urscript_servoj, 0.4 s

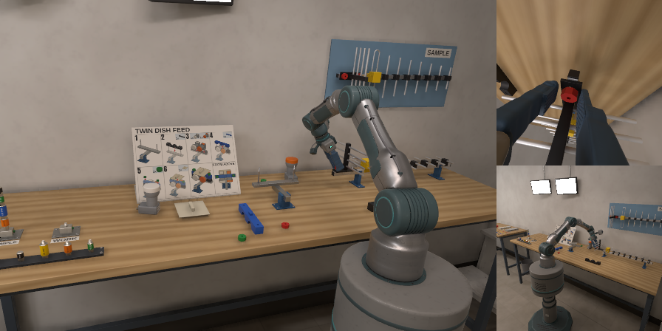R joints 31 49 68 -35 67 105, 547 -472 99, -28 -46 -85, 85 -52 0, 36. Torso joints 164. Base. Camera -313 943 631, 67 -67 -33, -69 -72 5
servoj([0.5497, 0.8516, 1.1929, -0.6186, 1.1701, 1.8404])
rq_move(153)
set_torso([0.164])
set_base([0.000, 0.000, 0.0000])

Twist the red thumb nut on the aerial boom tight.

servoj([0.6092, 0.5986, 1.6667, -0.7083, 0.5250, 1.2270])
set_base([0.000, 0.000, -0.0001])
